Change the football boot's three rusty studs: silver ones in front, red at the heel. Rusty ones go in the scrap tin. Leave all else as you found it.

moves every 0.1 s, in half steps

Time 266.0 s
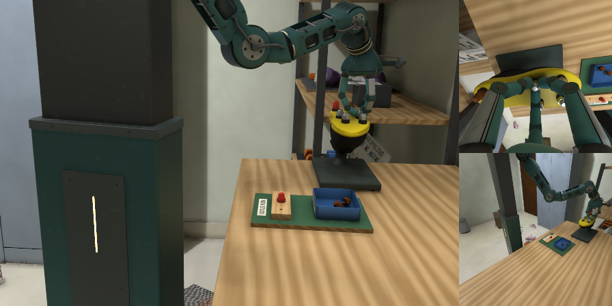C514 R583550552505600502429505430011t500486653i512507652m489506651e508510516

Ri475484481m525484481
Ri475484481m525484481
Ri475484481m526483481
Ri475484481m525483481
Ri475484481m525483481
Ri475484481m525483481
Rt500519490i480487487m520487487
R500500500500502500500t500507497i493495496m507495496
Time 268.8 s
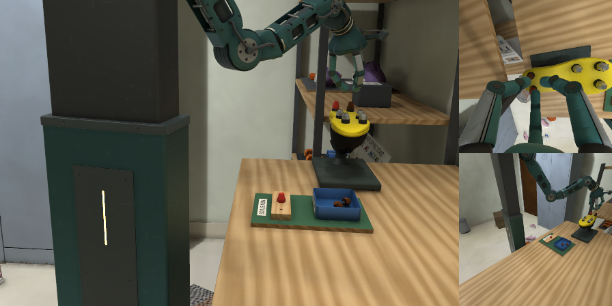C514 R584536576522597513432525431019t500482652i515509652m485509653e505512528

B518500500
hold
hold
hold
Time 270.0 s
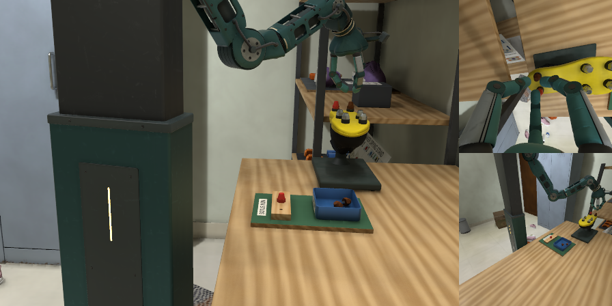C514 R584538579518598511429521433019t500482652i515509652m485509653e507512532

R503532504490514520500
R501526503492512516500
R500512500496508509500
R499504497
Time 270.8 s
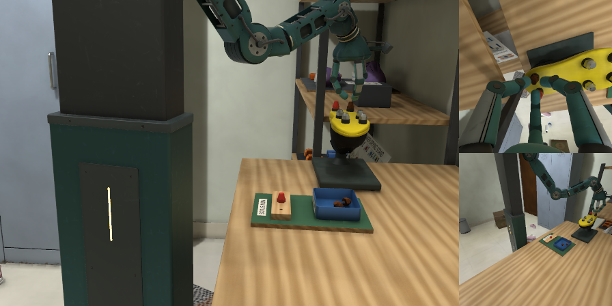C514 R584543579509599505423511437019t500482652i515509652m485509653e510509535

hold
R498500499
hold
hold
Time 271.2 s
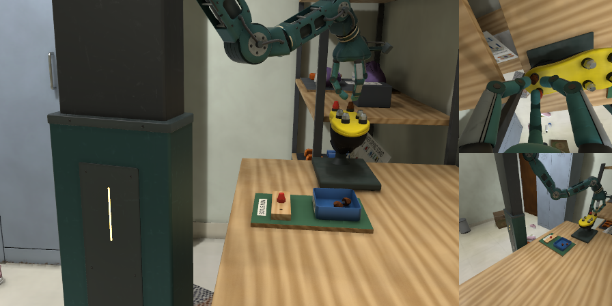C514 R584543579510599505423511437019t500482652i515509652m485509653e510509535

R500512504
R501524507501500503500
R499528506501502503500
R501520503
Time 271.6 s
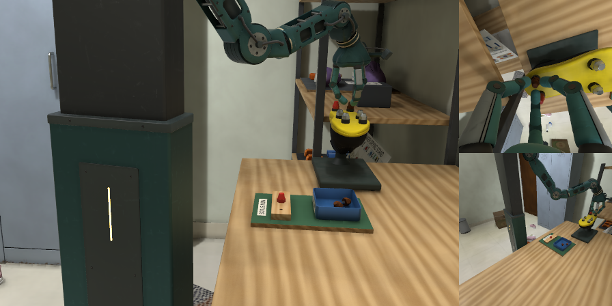C514 R584547580508599506422510438019t500482652i515509652m485509653e510509535

R500512500
R500504500
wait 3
Rt500505500i496498500m504497500
R500502500498498499500
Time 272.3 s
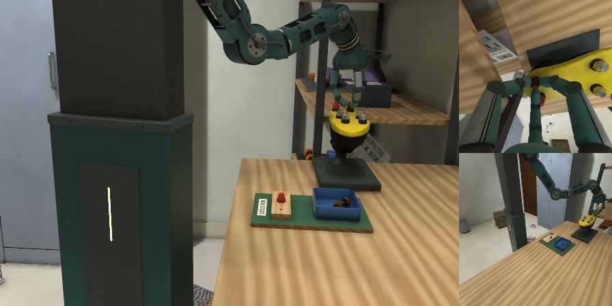C514 R584548580508599506422510438018t500483652i515509652m485508653e510509535

Rt500505500i496498500m505497500
Rt500501500i496497500m501500500
R500500500500496500500i495497500
R500502500500492500500t500507497i493496496m509495495
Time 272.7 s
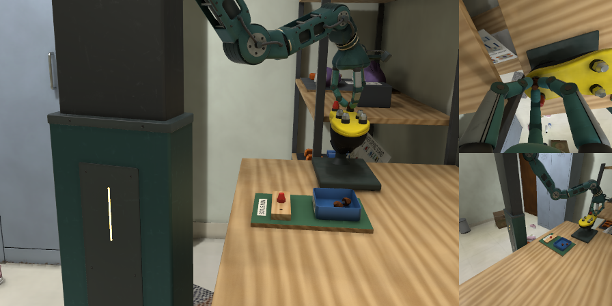C514 R584548580509599505423510437011t500485653i511507653m487507653e510509535

R500502500498474499500t500517491i482489487m521488487
R500502500495452497500t500521488i477486482m526485482
R500502500493428496500m524486483
R501504498491410496500t500521487i475485480m525485481
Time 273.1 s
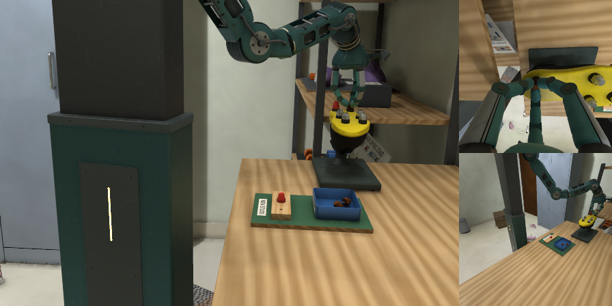C514 R584548580509600505446509416007t500488652i510506652m490506652e512508534

R501504498492402494500t500523486i471483477m528484478
R501504498492400494500t500525484i469482473m531482474
R501504498491400496500
R501504498491400496500
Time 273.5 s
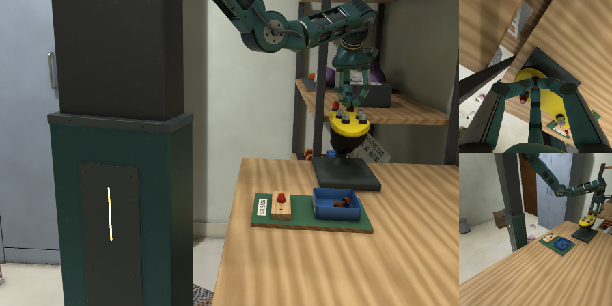C514 R584548580509599505512504401006t500488652i510506652m490506652e521501534

R503504499491400496500
R503504499492400494500
R500504500492400494500
R500502500491406496500
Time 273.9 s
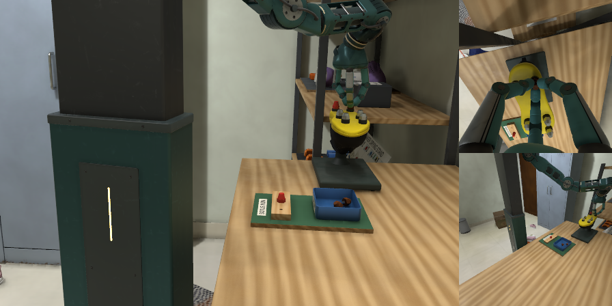C514 R584548580509599506573497432006t500489651i510506652m490506652e531487539

R500502500495438497500
hold
hold
hold
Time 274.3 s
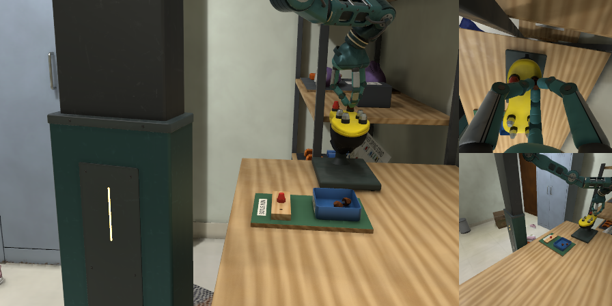C514 R584548580509599506589495455006t500489651i510506652m490506652e535479542

R500502500500502500500t500513493i482490488m517490489
R500502500500504500500t500501500i499500500m501500500
Rt500499500i501500500m499500500
R501502498500510500500t500498500i501501500m498501500
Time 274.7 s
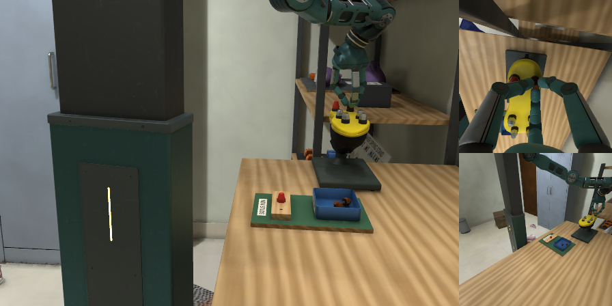C514 R584548580509599505588495454009t500488652i512507653m489506652e535479542

R503502499504544502500t500498499i501501499
R503502499507582504500t500498499i501501499m498501499
R500500500511604505500t500498500m497501500
R500498500511610505500t500499500m498501500
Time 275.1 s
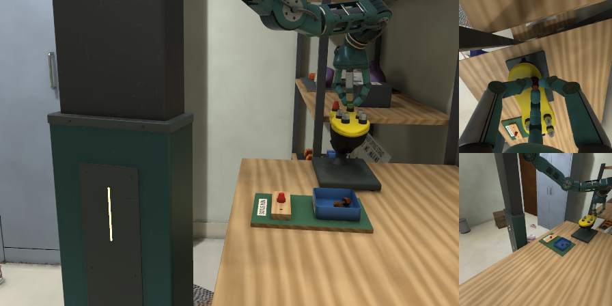C514 R584548580509600505558499418014t500484651i513508652m487507652e529492537

R498498499511612505500t500499500
R498500499511612505500i501501500
R497502501511610505500
R499500502509606504500t500501500
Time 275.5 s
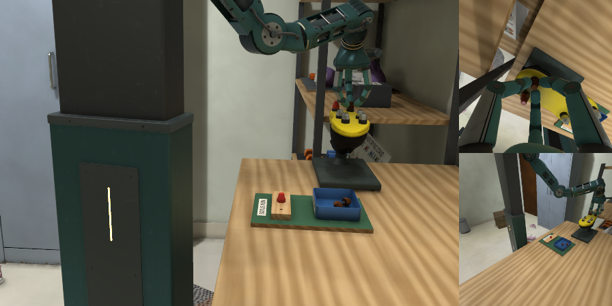C514 R584548579508600505483506402016t500483651i514508652m486508652e517504533

R498500504508572502500
Rm499500500
Rt500499500
Rm498501501
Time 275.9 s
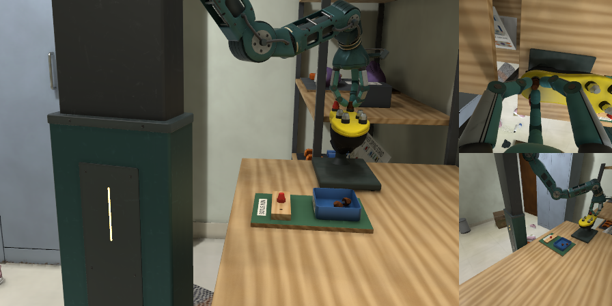C514 R584548580509599506453510412016t500484651i515509652m486508652e513507533

hold
Rm498501501
Rt500503501i496498500m502499501
Rm503498501
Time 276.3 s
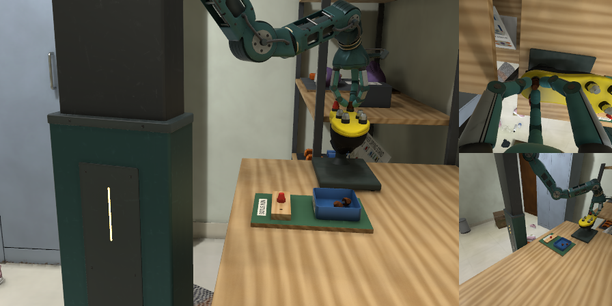C514 R584548580509599506453509412014t500484652i514508652m487508652e513507533

R500502500498498499500t500503501
Rt500499500i496498500m505497500
R502502501498496499500t500501499i499499499m502499499
R502502501500496500500t500506498i494496497m507496496
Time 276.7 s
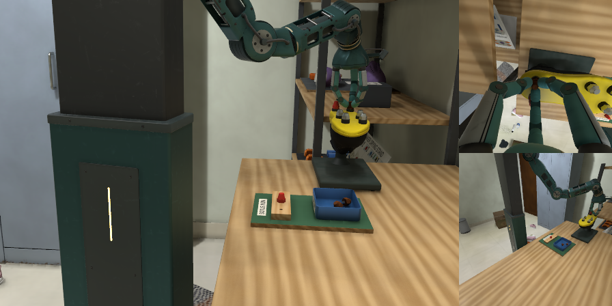C514 R584548580509599505455509411011t500485652i512507652m489506653e513507533

R502502501498478499500t500510495i489494493m512493492
R500502500495438497500t500509496
R500502500491406496500t500507497i491495495m509495495
R502502501491392496500t500507497i490495495m509495495
